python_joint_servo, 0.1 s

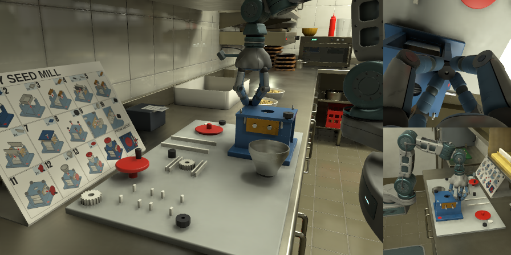R joints 49 -33 2 112 0 66 107, 476 -216 1000, 0 0 -100, -55 -83 0, 19, tips 0 -20 156, 19 0 157, 0 18 157, -19 0 157. Torso joints 575. Base. Camera 308 717 1199, 35 -89 -30, -93 -37 1
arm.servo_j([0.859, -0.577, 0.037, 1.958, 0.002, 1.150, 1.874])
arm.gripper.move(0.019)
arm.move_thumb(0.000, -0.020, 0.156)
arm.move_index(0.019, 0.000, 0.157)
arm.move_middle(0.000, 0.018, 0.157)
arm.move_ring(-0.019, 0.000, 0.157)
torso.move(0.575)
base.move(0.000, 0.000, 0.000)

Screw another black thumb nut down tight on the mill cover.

arm.servo_j([0.775, -0.456, 0.010, 1.986, -0.002, 1.148, 2.364])
arm.gripper.move(0.004)
arm.move_thumb(0.000, -0.005, 0.149)
arm.move_index(-0.006, 0.000, 0.142)
arm.move_middle(0.000, -0.007, 0.142)
arm.move_ring(0.006, 0.000, 0.142)
base.move(0.000, 0.000, 0.001)
